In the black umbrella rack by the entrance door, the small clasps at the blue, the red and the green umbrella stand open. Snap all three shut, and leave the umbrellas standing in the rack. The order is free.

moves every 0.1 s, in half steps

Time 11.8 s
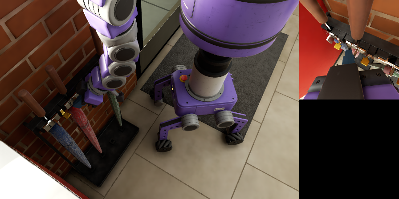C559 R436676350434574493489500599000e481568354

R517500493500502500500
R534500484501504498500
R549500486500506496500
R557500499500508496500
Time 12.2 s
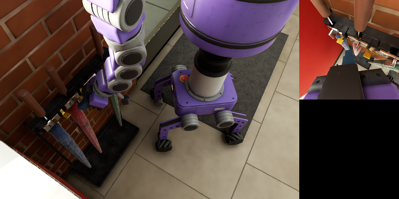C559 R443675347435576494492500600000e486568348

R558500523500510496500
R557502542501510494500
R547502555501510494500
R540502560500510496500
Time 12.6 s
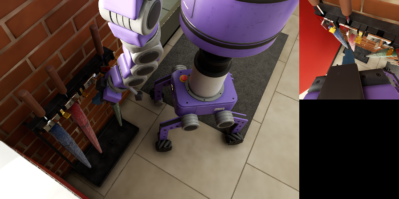C559 R454675354438578499499501600000e494567345

R538504564500510496500
R536502563500508496500
R529500564500508496500e515506501
R524500570501510494500e510504507
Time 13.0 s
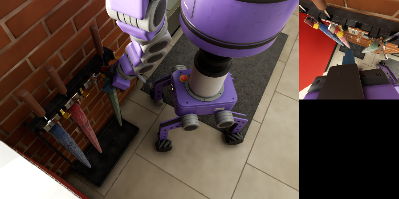C559 R462675368441581502505501600000e496568349

R515502560501510494500e498502508
R506502551500508496500
R504500552501506498500
R502500556
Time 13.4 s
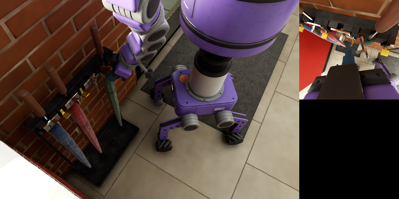C559 R464675379444583506511501599000e493569355

R501500553
R499502547
R498502538
R497502530
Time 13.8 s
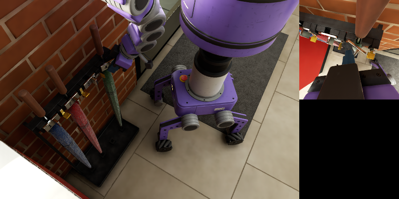C559 R464675389444583506511500599000e488570363

R499500522
R499500518
R500502513
R499502511
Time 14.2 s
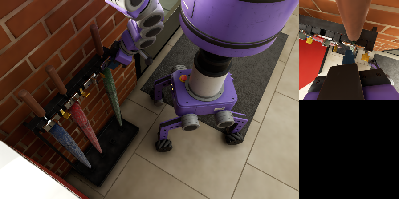C559 R463675392444583506511500599000e486571367

hold
hold
R514502492
R530500473500500500540
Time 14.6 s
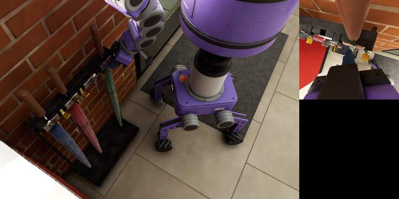C559 R464675392444583506511500599000e487571366

R547496460500500500540
R557492454500500500540
R564484446502500501540
R563474439502500501540
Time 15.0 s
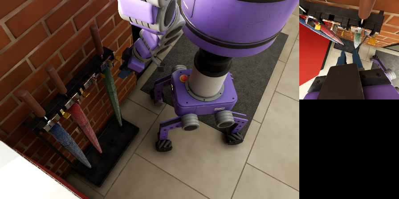C559 R476673382444583506511500599027e504572349

R558468440500500500540
R548468446500500500540e602466421
R534474459500502500540
R522480473500500500540
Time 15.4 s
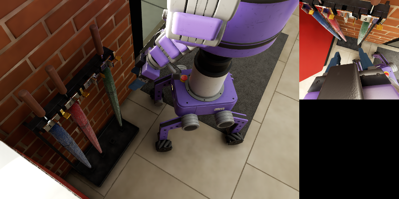C559 R487666369444583506511500599063e522566335

R509490491
hold
hold
hold
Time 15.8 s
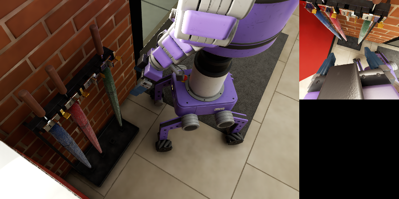C559 R488665368444583506511500599094e524564333

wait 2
R498500504
R497500505
hold
R498502504
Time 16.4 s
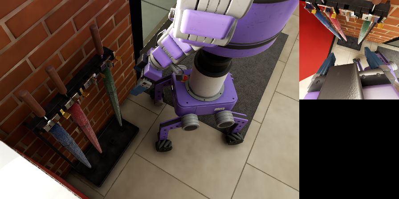C559 R488665368445583506511500599094e524564334

hold
hold
hold
hold
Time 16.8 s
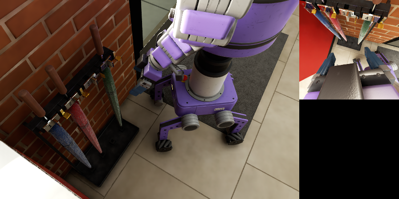C559 R488665368445583506511500599094e524564334

hold
hold
hold
hold
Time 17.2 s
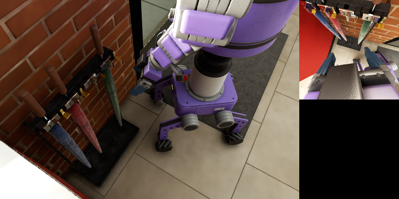C559 R488665368445583506511500599094e524564334

done
